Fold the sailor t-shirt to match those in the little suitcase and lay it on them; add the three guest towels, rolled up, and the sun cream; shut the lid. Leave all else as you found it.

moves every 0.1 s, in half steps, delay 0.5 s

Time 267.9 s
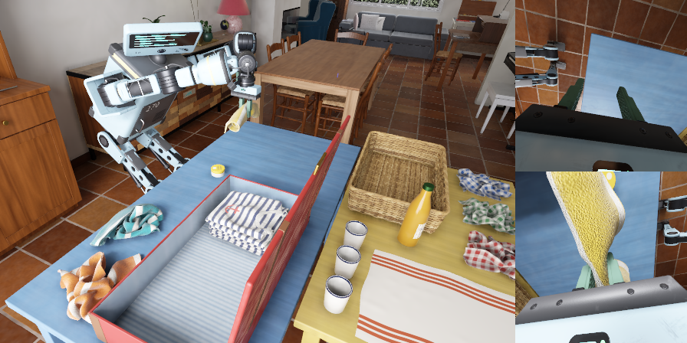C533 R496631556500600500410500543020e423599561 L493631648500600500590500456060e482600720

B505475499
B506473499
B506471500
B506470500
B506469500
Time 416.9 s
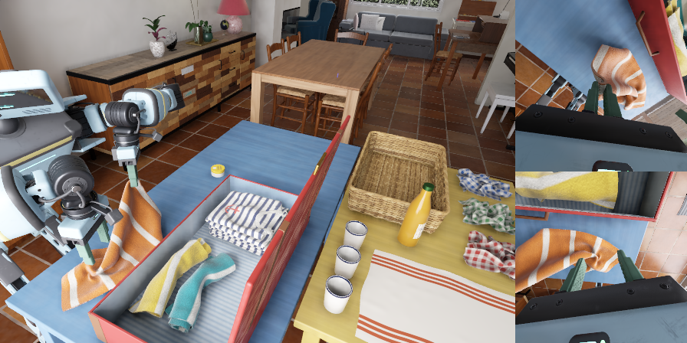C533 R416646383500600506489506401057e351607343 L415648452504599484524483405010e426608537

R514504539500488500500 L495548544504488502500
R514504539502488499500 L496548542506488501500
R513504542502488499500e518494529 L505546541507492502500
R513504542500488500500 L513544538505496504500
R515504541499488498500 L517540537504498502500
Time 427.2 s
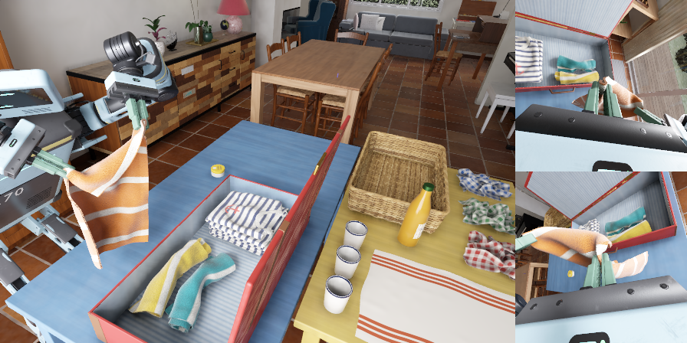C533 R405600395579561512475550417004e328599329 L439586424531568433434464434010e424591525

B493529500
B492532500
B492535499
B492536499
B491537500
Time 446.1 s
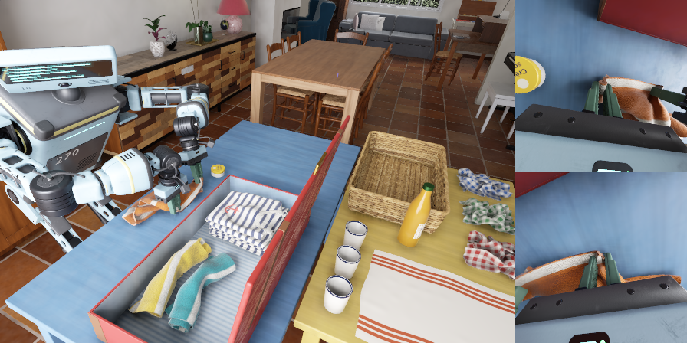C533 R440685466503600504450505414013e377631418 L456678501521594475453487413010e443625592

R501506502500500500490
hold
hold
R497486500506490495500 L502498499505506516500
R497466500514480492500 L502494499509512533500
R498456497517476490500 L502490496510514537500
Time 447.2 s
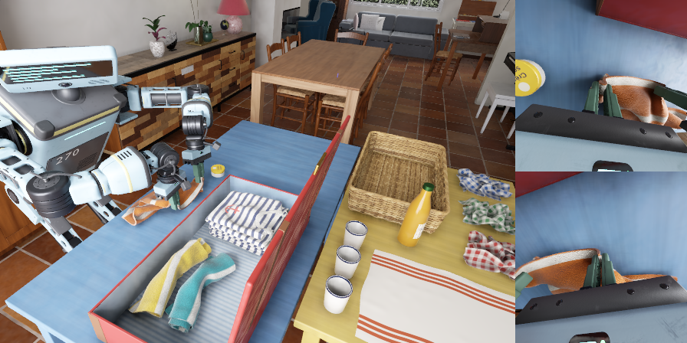C533 R440679467507599513461515409005e374631414 L457676501501598478450482416010e444625589

R493452488536508488500 L493452488470492520500
R493452488535508490500e457514465 L492452486470492520500
R491450487537510490500e455516466 L491450487469490522500
R488448487540510491500e451522467 L488446487469490525500
R488446487541510492500 L488446487468490528500
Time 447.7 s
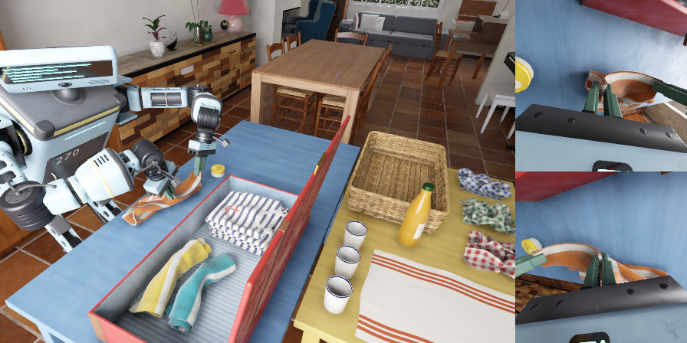C533 R438667464518592536465540415005e367632405 L455667499482591463456459420010e444625591

R488446487541508492500 L488446487468492528500
R489448485541508492500 L489448488468492528500
R489446485543508491500 L488446487468492528500e493520515
R488446487544508493500 L488446487470494530500e494518512
R489446488542508497500 L489446488472494530500e494520509
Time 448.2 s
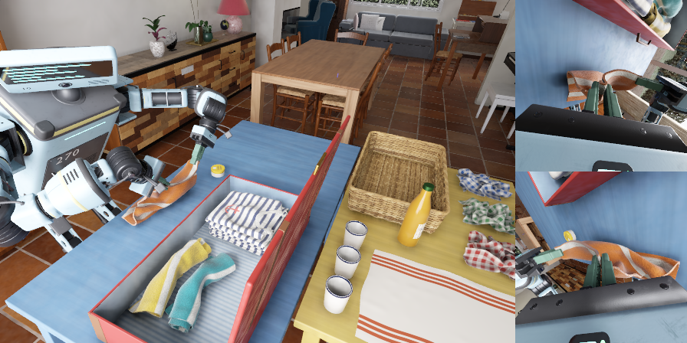C533 R435652460531569565464572441005e352638393 L452652495468569435476428435010e441630600

R493450490538512514500 L491450491487488537500e498506504
R495454496534514532500 L494454495504484546500e501488502
R496452498531516539500 L495454496514484549500
R498456497531516542500 L496456498515486548500
R498456497532516544500e497474492 L496454498515486548500
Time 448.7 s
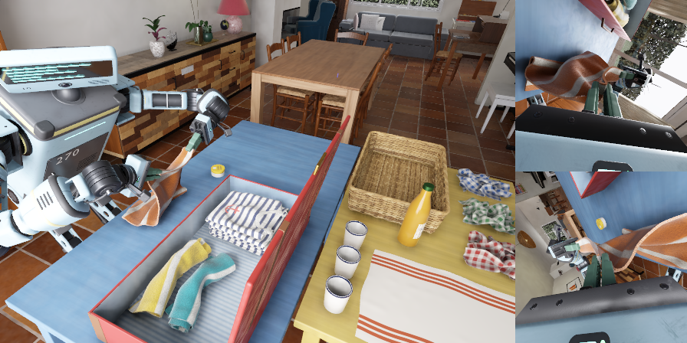C533 R432638456540541582466590472005e344645390 L449638492460541418500410456010e440635604

R496454498532514544500 L495454496515486551500
R495454496531514542500 L495454496515486551500
R496456495529512543500 L496456498515488551500e502502493
R496456498530510545500 L496454498515490551500e503508490
R496458498529510540500 L496460498514490547500e503504490
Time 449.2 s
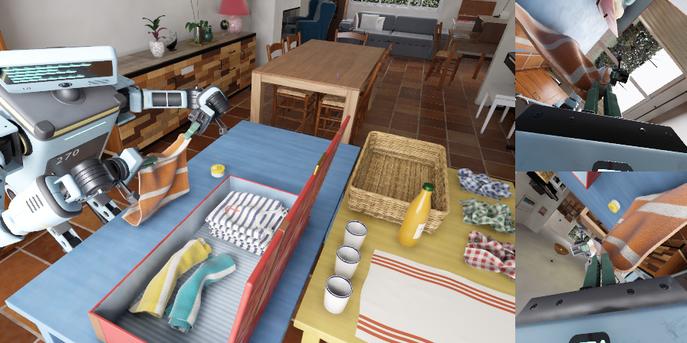C533 R431626455542527587437578506005e341644389 L448626490458527414543422454010e440633604

R499472498519506526500 L496474498508494529500
R500492500507502510500 L499492498503498510500
hold
hold
hold
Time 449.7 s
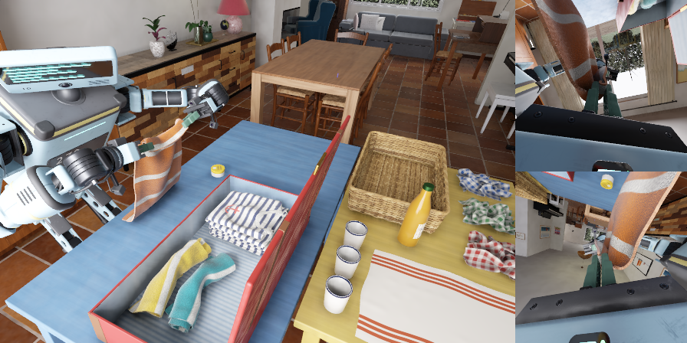C533 R430613454542519589415542532005e341637387 L447613489457518412578458453010e440631603

hold
hold
hold
hold
hold
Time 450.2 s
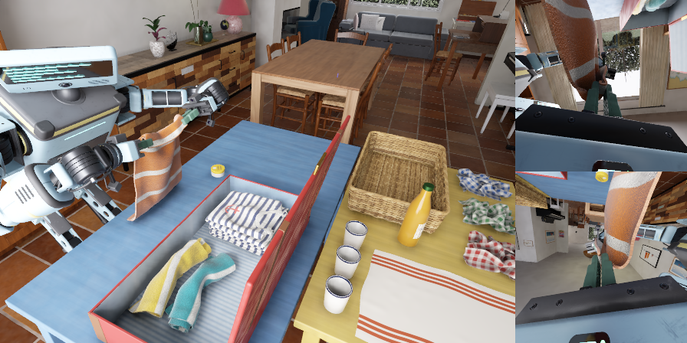C533 R430611454543517589413534535005e340636387 L447611489457517411582466454010e441631602

hold
hold
hold
hold
R499492498510506520500 L500494500511498519500e503504490
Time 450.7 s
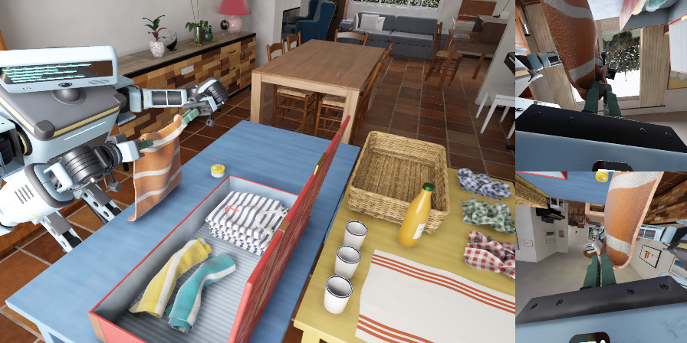C533 R430611454543517589413534535005e340636387 L447611489457517411582466454010e441631602

R498484497519510540500 L500490500521494539500
R499484496523510548500 L499490498524492547500
R502488496524510550500e494474495 L502490499524490547500
R502492499523510548500 L503490500524490547500e502498493
R502490499523510548500 L503490500524490547500
R502492499523510548500 L502492499524490547500e502498493
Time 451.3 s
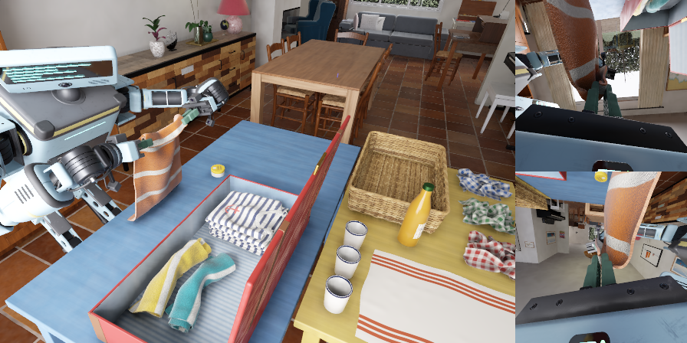C533 R429610454543517588411523539005e340634386 L447610489457517412585477453010e441631602

R502492499523510548500 L502490499524490547490e502496493
R502490499523510548500e504498502 L502492499523492548500e502496496
R502490499524510547500e504498502 L502490499524492550500e502498496
R502492499525510548500e503494500 L503492500525490548500e500496497
R502490499523510548500e504498502 L503492500524490547500
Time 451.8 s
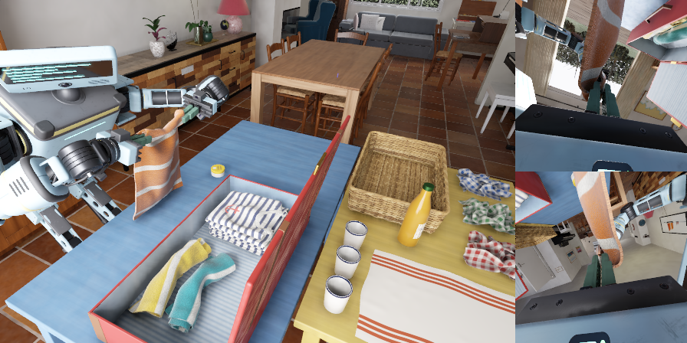C533 R430607454543518588416473547004e339628385 L447608489457518412589526462006e441629601

R503498498524510550500e504496502 L503498500525490548500e502498496
R506506498524510550500e500502500 L503504498525490548500
R505508496524510550500 L505508496524490550500e500508497
R505510496524510550500e503504500 L506508498524490550500e501508494
R505508496525510551500e504512502 L506510498527490550500
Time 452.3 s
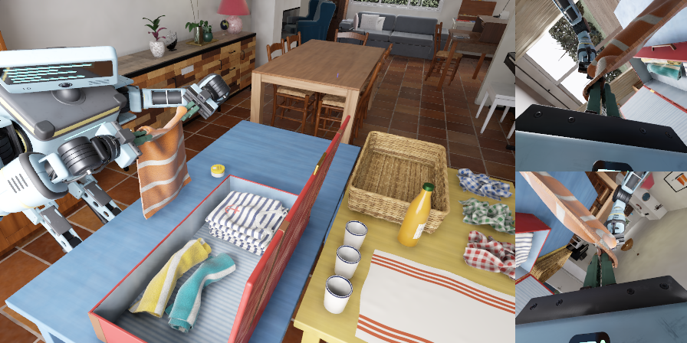C533 R430604453544517588438434543004e339626385 L448605489456518412572566478005e441628600

R506510498525510551500e504510502 L505510496527490550500e500502497
R506508498524510550500 L505506496524490550500e500506497
R504508499524510550500e504508502 L505508496524490550500
R503508498524510550500e501506502 L506510498527490550500e502504496
R505508496525510548500e501504502 L506508498527490550500e502510493
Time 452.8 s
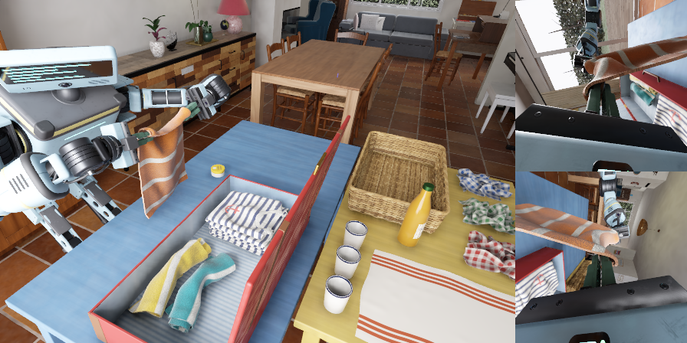C533 R431606452544518588484405527004e340627386 L449607488456517412531595503005e442629599

R506506495525512548500e500504500 L505508496527490550500
R506510498525510551500e501502502 L505508496525490548500e500506497
R506508498524510550500e504504502 L506508498524490550500e500506497
R506508498524510550500e504506502 L506510498524490550500e500502500
R505510496524510550500e501504502 L506508498525490548500e502506496
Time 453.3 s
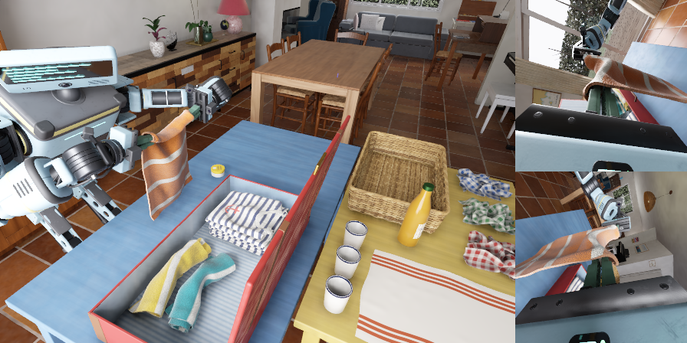C533 R432608452543518588526404507004e341628386 L450609488456518412489596524005e442629599

R503508498524510550500e504508502 L504506499525490548500
R505508496524510550500 L503510498527490550500
R506508498524510550500 L505508496527490550500e501506494
R506508498525510551500e501504502 L506508498527490550500
R505510496524510550500e501508502 L506510498524490550500
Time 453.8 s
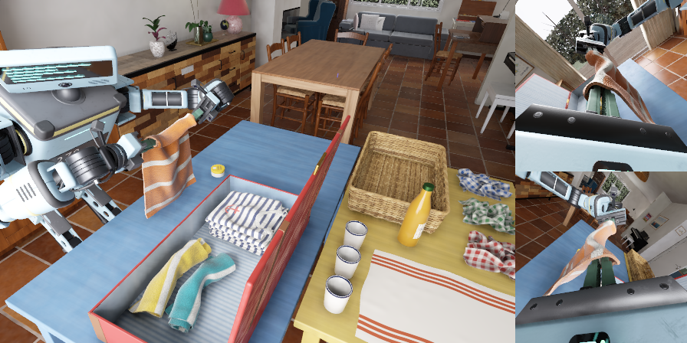C533 R434610451543518588566427482004e341629386 L452611487456517412446573541005e442631598

R505510496524510550500e503508500 L506508498524488550500e499508498
R503508498524510550500e503506500 L505510496525490548500e501510494
R504508499524510550500 L505508496527490550500
R506508498524510550500 L505506496525490548500
R505508496524510550500 L503508498525490548500
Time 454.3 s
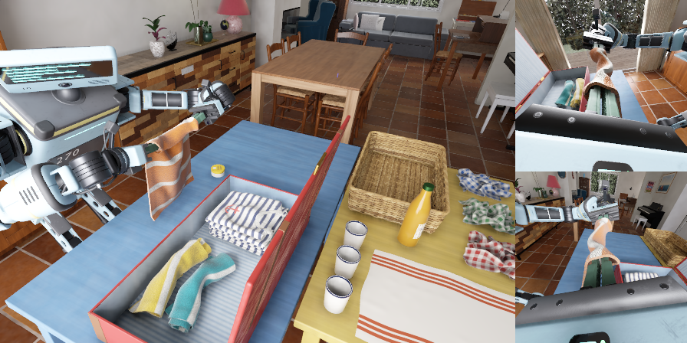C533 R436612451543518588588470463004e342630387 L453613486456518412417530547005e442632597

R505508496524510550500 L503510498525490548500
R505508496524512550500 L506508498525490548500
R506508498524512550500 L506508498525490551500
R506508498524510550500 L506508498525490551500e500484503
R506510498524510550500 L506510498525490548500
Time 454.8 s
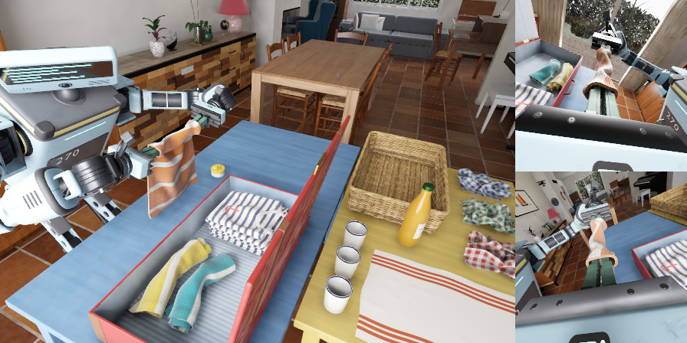C533 R437615450543518588586521454004e342631387 L454616485457518412411479540005e442631597

R503508498521508546500e496478498 L506508498525490544500
R503508498522508543500e493458498 L503510498523492542500e501472502
R503504498515506531500e493456498 L502504499515494531500e498462507
R500502497505504514500 L502500499
hold
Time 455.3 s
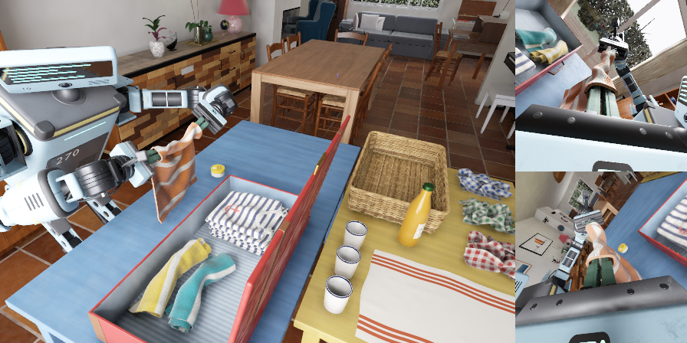C533 R439617449544518588557570458004e342628387 L456618485456517412432430520005e442628597

L500500500501500502500
L500500500
R500498500501500502500
hold
hold
